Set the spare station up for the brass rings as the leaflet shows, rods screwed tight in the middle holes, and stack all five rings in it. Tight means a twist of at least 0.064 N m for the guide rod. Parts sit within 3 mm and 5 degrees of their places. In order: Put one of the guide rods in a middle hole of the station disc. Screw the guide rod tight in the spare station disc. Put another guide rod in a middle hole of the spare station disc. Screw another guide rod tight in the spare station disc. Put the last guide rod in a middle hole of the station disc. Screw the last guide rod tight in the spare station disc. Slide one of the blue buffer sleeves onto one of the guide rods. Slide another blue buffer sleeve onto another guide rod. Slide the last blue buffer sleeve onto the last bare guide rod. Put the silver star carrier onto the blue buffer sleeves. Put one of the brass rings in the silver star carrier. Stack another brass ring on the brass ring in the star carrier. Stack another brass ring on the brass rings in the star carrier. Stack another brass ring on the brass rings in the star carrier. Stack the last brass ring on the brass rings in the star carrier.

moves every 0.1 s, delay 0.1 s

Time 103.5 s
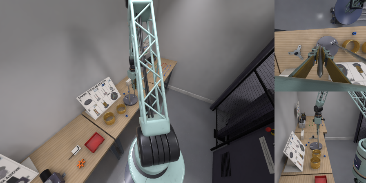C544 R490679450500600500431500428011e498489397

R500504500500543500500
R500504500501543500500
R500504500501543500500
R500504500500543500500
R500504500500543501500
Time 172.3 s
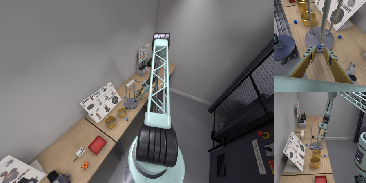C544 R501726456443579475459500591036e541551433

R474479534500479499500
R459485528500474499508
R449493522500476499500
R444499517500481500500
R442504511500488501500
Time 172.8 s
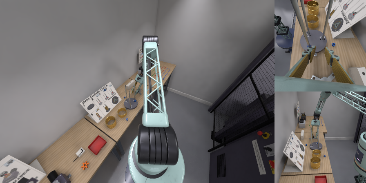C544 R484718471457579456429501570044e522556436

R443509507501492501500
R449513504501496501500
R457515502501497501504
R469515499
R480512498
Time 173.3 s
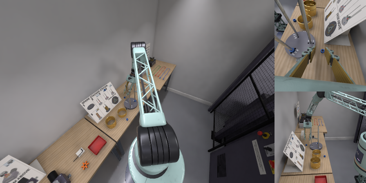C544 R460723474464579450420501560047e499567438

R490509497501501501497
R495506498
hold
R499501499
R500500500
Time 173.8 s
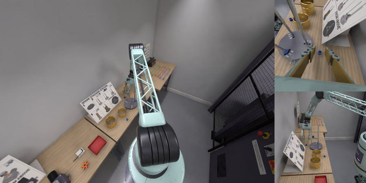C544 R455727473463579451420501560046e496570438

hold
hold
hold
R498507497
R495515494
R495521493
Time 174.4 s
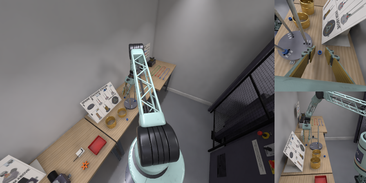C544 R455728473463579451421500561046e496570439

R496520496
R498517498
R499513499
R500508499
R500505499
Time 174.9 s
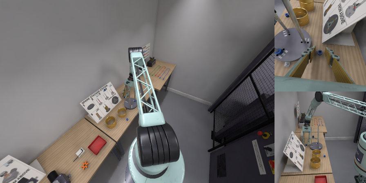C544 R454737471463579451420500561046e494578439

hold
hold
R500500500500500500465
R500500500
hold
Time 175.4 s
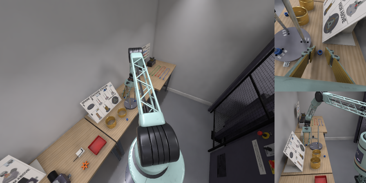C544 R453738471463579451421500561046e494578440

hold
hold
hold
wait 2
R500488500
R500475500
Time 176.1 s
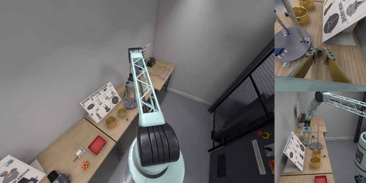C544 R453738471463579451420500561022e494578439

R501458500
R500449500
R500443500
R500442500
R500442500
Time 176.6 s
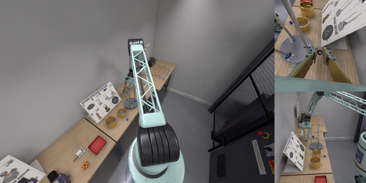C544 R454717471463580453421499561022e495559436

R500442500
R500441499
R501441498
R501441497
R502441496
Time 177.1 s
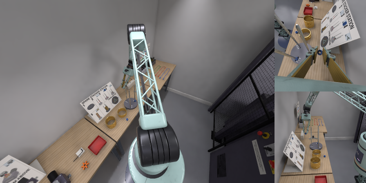C544 R454688470463580453421499561022e496536428

R504441494
R506443490
R510450483
R513459476
R517476470
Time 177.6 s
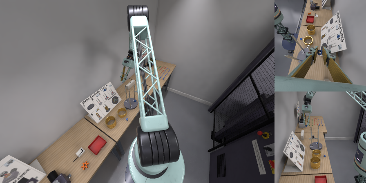C544 R456661467463580453421499561022e498514417

R518491467
R514504474
R509508483498499500500
R505509492
R502507497
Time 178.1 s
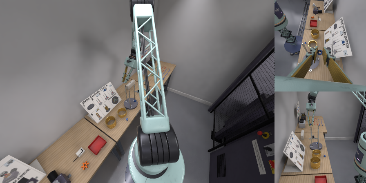C544 R463654452462579452421499561022e503504410

R501504500
hold
hold
hold
R500506500
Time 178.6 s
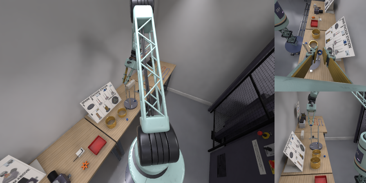C544 R464656451462579451421500561022e503505411

R500513500
R500518500
R500520500
R500525499
R500532500
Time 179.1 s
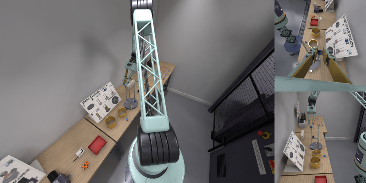C544 R464663452462578451421500561022e503509414

R500542500
R500551500
R500557500
R500559499
R501559499
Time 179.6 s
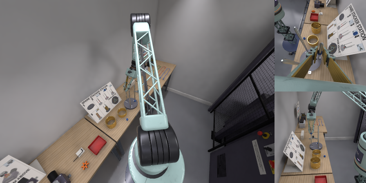C544 R464688452463578450420500560021e502525423

R501558499
R501560499
R501560499
R500554499
R501547499
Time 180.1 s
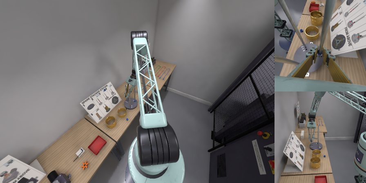C544 R464717452463577449420501560021e501549433

R501534498
R500524499
R501514499
R501508500501501500515
hold
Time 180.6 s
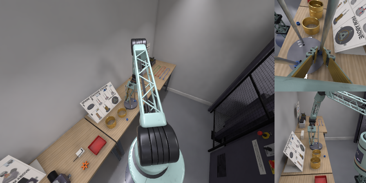C544 R464731451462578451420500561021e500561437

hold
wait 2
R500500500
hold
hold
R507496509
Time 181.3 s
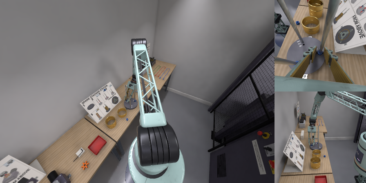C544 R464732451462579451421500561036e501561437

R514492518
R524487529
R530485534500501500500
R539483532499503501500
R547484523499505501500
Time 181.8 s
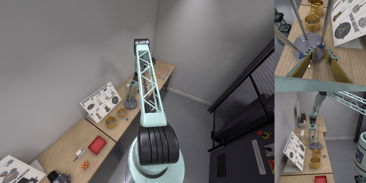C544 R473727462462579451421500561036e508562438

R552489508499507501500
R552492492499510501500
R549496476499512502500
R543498465498513502500
R534500456497513502500
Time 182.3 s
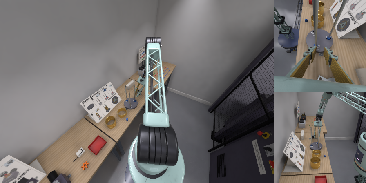C544 R495722465455577455429500570036e530558436

R524500451497513502505
R510498446497514503500
R496498444496516504508
R484499446496516504500
R478500447496515505500
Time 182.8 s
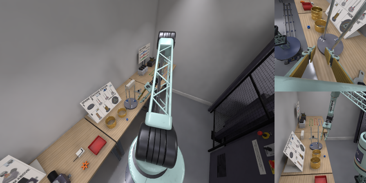C544 R507721438439572468453499588045e550548430

R473501450496513506500
R471501450497512506500
R469502451497510506500
R469502451497510506504
R469504452498510507500
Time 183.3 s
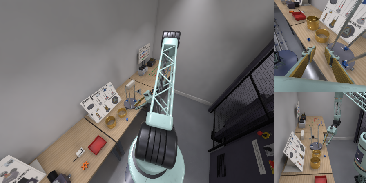C544 R494722412427566482476499597045e556548428

R469505453498510507500
R470506457499508506500
R474507464499507505497
R480507475499505505500
R486508484
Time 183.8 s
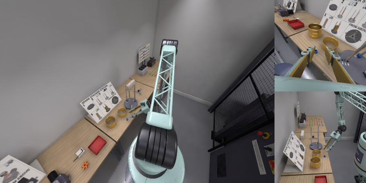C544 R479724390419559495493499600049e558564432

R491507492499500502507
R495505496500500501500
R498503499
R499501500500500500514
hold
